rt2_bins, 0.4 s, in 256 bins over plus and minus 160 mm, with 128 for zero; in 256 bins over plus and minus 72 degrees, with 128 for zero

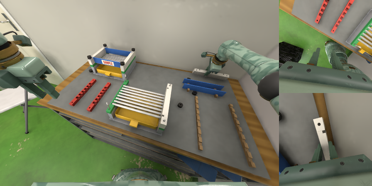R 714 -473 47, 34 -12 -93, 88 -31 36, 21. L 374 301 220, 1 0 -100, -2 -100 0, 36. Base. Head 0 50. Camera 181 1 456, 64 0 -77, 0 -100 0

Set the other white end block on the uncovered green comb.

0 128 128 149 128 128 128 228 128 128 128 128 128 128 172 128 128 128 128 128
